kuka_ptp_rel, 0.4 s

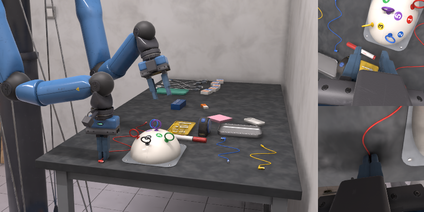R joints -19 12 90 0 -102 -102, 488 -74 12, 0 0 -100, 86 51 0, 4. L joints -8 10 120 0 -106 -54, 534 153 175, 40 -6 -91, -81 -48 -33, 38. Torso joints 689. Base. Camera 1337 -813 442, -63 74 -24, 76 65 0

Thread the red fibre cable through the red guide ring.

R: PTP_REL {A1 0.00, A2 0.00, A3 0.18, A4 0.00, A5 -0.18, A6 0.00}
R: GRIP(0.0)
